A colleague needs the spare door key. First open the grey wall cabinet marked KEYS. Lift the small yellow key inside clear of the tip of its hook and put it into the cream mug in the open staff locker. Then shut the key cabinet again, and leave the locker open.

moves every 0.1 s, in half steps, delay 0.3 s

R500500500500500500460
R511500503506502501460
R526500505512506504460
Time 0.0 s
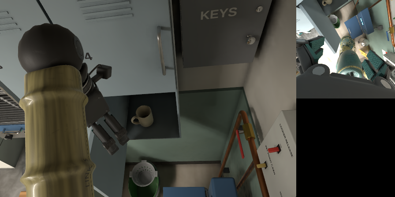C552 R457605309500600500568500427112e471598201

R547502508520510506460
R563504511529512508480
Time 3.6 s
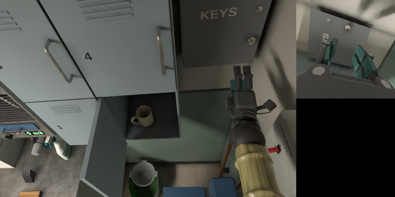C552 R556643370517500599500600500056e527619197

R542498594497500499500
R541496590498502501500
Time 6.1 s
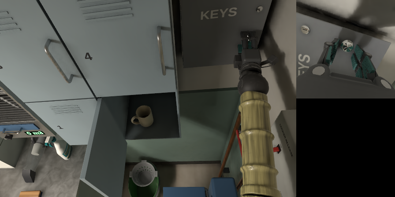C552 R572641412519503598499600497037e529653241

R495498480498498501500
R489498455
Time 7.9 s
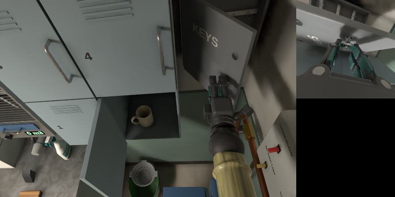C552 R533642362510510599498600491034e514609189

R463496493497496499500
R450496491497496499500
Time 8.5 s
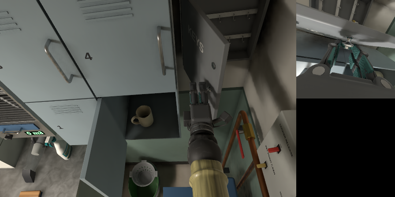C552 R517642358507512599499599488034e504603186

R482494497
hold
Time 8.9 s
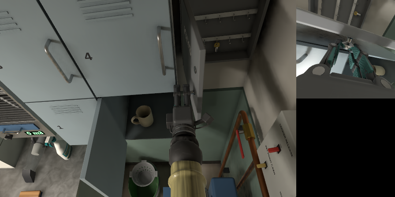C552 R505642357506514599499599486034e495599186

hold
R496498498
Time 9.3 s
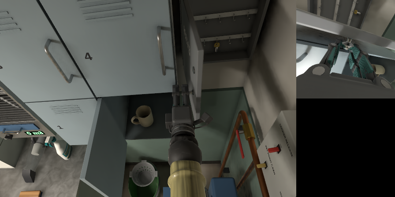C552 R505642357505514599499599486033e496599186

hold
R499498498500500500513
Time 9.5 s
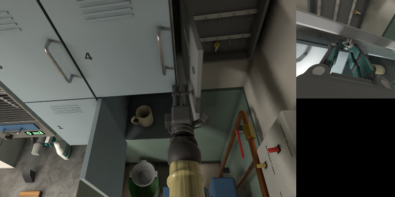C552 R504642357505514599499599486033e495599186

hold
hold
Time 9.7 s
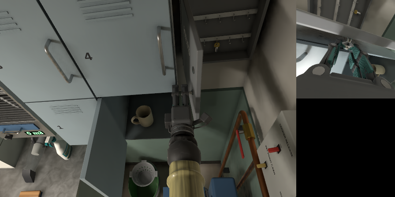C552 R504642357505514599499599486033e495599186

hold
hold
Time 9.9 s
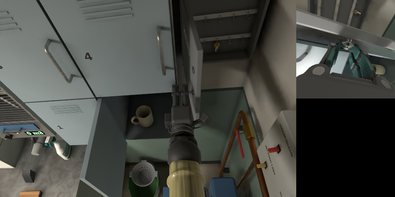C552 R504641357505514599499599486041e495599186

hold
R499502498
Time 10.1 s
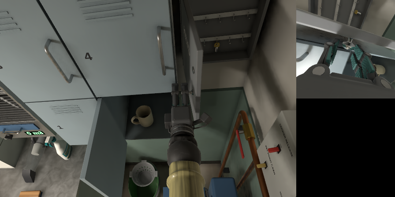C552 R504641357505514599499599486047e495599186

R498504478500498493500
R496510451502498485500
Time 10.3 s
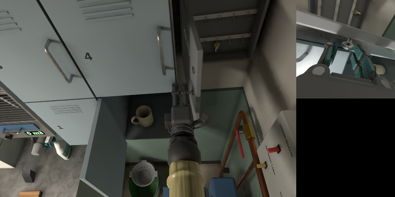C552 R504642357505514599499599486047e495599186

R498516428504498479500
R501522417505496474500
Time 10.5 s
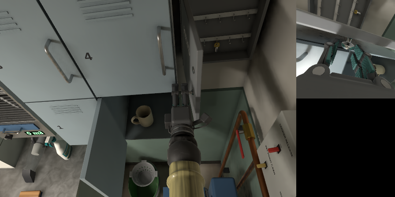C552 R504642357505514599500599486047e495599186

R515524429504496472500
R535524450503496470500
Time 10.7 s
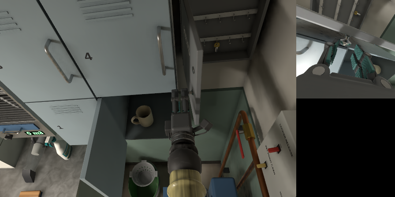C552 R504643350505513599507599487047e495598182

R559522473501496467500e528508480
R577522488501498464500e537514496
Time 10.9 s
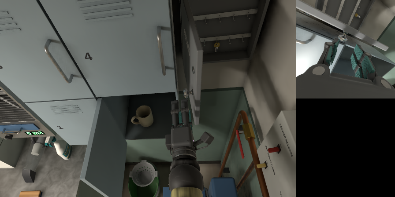C552 R504646341505510599517598489047e494597175

R587520496503498463500e550520502
R591522498503498463500e555524506
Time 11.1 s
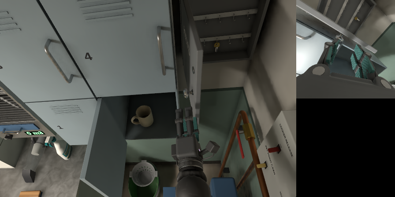C552 R509648337505509600529595490047e496597170

R587520508503498463500e549524515
R577520523501498464500e541524531
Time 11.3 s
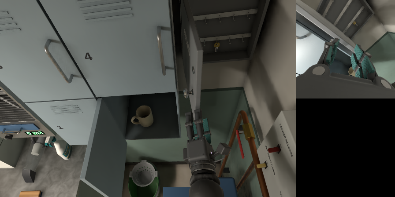C552 R518651336505507600542590491047e500598169

R565518549502498466500e527522556
R552516573504498469500e515522582
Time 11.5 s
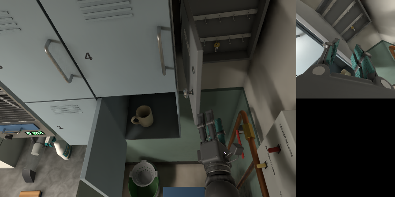C552 R528653336505505600554584493047e506601170

R543516589504500472500
R536512593503500475500
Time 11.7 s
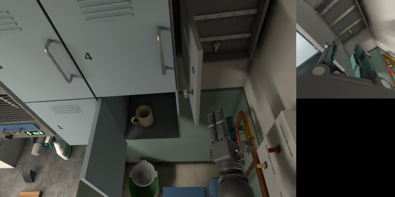C552 R536655339505504600565576494047e511604173

R526508576503500482500
R518504552502502487500
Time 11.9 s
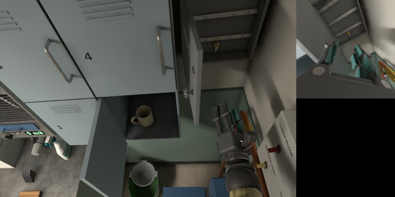C552 R542656347504502600573568496047e513606181

R507500526502502492500
hold
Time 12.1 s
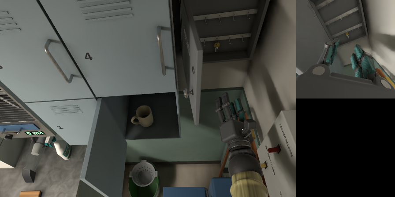C552 R546658357504501600579561496047e514610191

hold
hold
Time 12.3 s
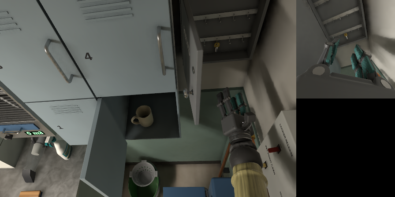C552 R548659362505501600582558496047e515612197

hold
hold
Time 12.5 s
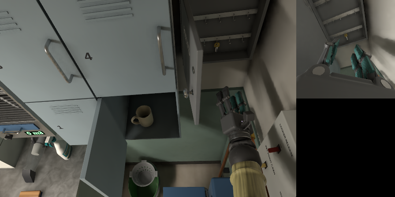C552 R547658362505500600582557496047e514612199

hold
R499498498
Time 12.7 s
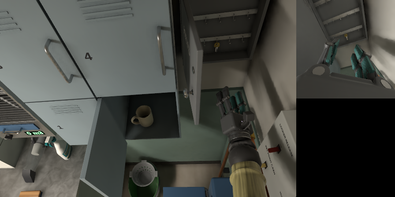C552 R547658362505500600582557496047e514612199

hold
hold
hold
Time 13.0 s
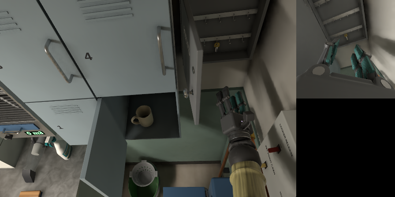C552 R547658362505500600582557496047e514612199

hold
R499500503
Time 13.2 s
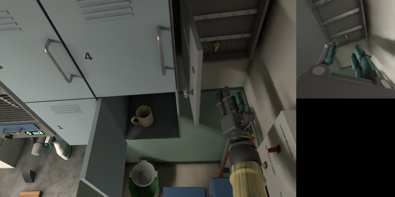C552 R547658362505500600582557496047e514612199

R502498508501498497500
R506496522499498491500
R514494541499498487500e494512539
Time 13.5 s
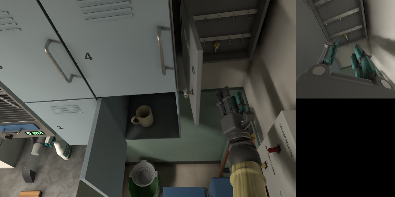C552 R547658362505500600582557496047e514612199

R513492560499498479500e488518557
R513494574500498474500
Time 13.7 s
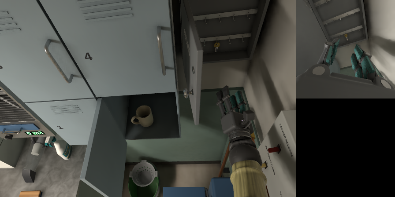C552 R548658363504500600583556497047e515612199

R513492581500498469500
R513492586499498468500
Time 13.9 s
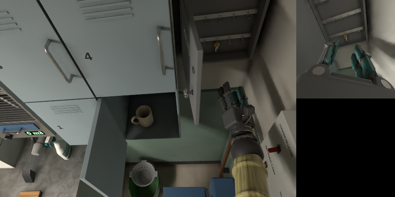C552 R550657368503500600586551497047e514614203

R507492587500498465500
R497492586500498465500
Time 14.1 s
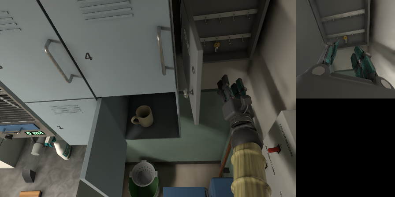C552 R551656377502500600591541498047e514617210

R491492581502498468500
R487492571501498471500
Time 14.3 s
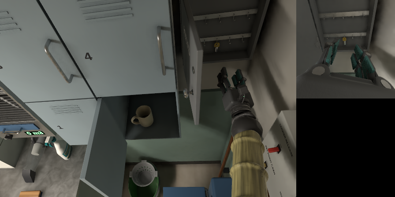C552 R553655386501500600595530499047e513621218

R488496557501498476500
R490494541501498483500
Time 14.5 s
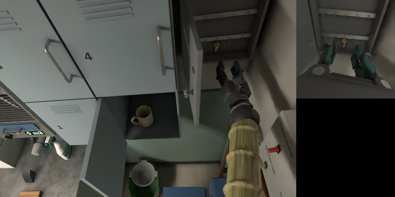C552 R552655396500501600599517500047e512626227

R493496523501500490500
R496496509501500494500
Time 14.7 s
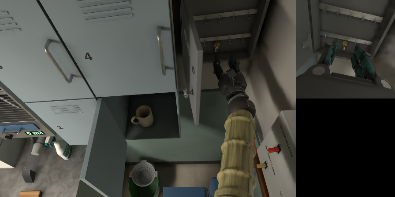C552 R551654403499501600600507501047e510630234

R498498501
hold
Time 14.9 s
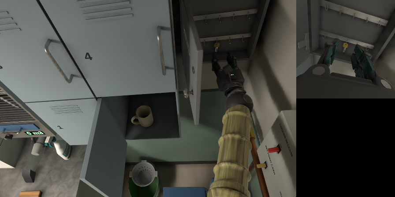C552 R550654407498501600600501502047e508634239

hold
R502502522500498500500
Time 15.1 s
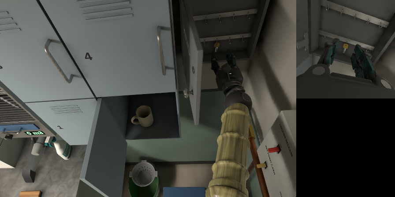C552 R550654408498500600600500502047e508634240

R505502546500494500500
R508506563500494500500
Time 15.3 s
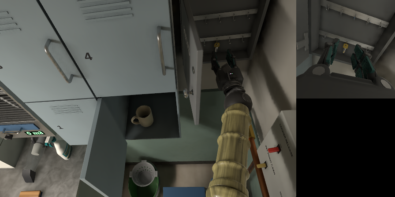C552 R550654408498500600600500502047e508634240

R510508566500494500500
R503504555
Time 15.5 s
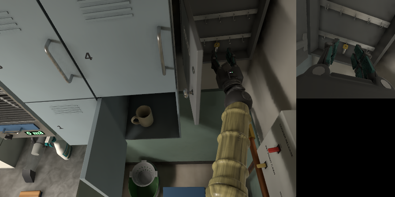C552 R550654411497500600600500503047e508636242

R499498540
R499494533
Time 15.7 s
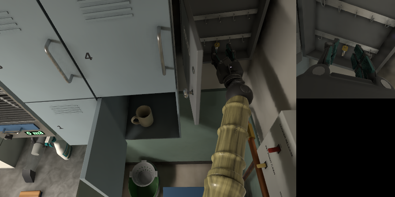C552 R551655418494500600600500506047e508643248

R499498533
R498502534500498500500
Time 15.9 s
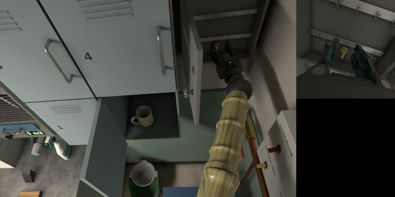C552 R552655424493501600600500507047e506652255

R497502530
R497500518
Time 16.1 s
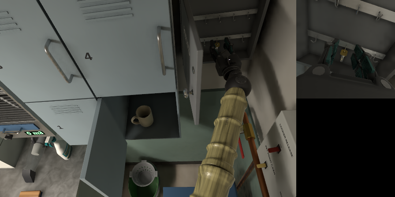C552 R552654427493500600600500507047e505658260

R500496504503502501500
hold
